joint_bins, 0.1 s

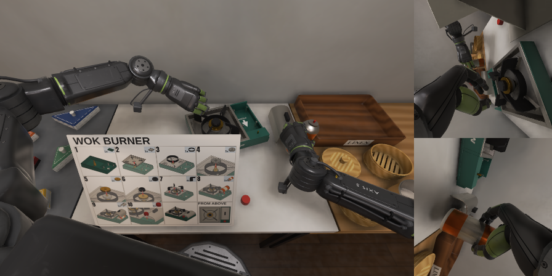R joints 52 44 -83 116 -16 -72 14, 541 -192 128, 70 -61 -38, 65 76 -2, 49, tips 15 14 124, 24 78 125, 6 78 125, -10 40 58, -21 39 53. L joints 77 54 -88 87 135 -47 -127, 547 166 167, 61 -37 -71, 50 86 -2, 16, tips 15 -31 124, 23 -63 125, 6 -62 125, -10 -41 66, -21 -39 60. Torso joints 471. Base. Head 15 53. Camera 96 20 612, 58 16 -80, 26 -97 0

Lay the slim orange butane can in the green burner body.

134 120 132 125 141 115 130 93 128 128 128 128 128 128 128 128 128 127 128 127 128 129 127 128 128 128 128 128 128 128 43 128 128 128 128 128 128 128 128 128 128 128 128 128 128 128 128 128 128 128 128 128
